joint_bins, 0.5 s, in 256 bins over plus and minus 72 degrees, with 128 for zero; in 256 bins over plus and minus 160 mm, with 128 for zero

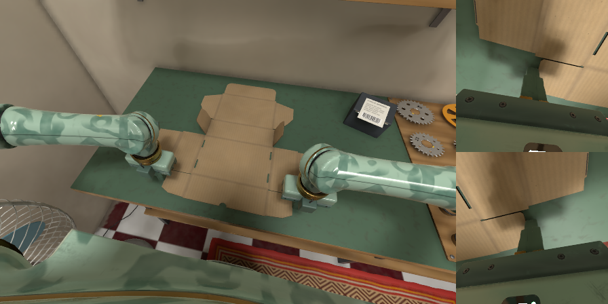R joints 71 38 -95 123 93 -104 121, 344 -135 12, 1 -4 -100, -2 -100 4, 0. L joints 74 61 -98 126 89 -90 95, 348 262 12, 0 3 -100, -2 -100 -3, 0. Torso joints 323. Base. Head 12 57. Camera 140 15 529, 54 11 -84, 21 -98 0

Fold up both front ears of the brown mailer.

137 127 129 133 140 123 135 0 139 128 127 135 140 120 135 0 129 128 128 128 128 128
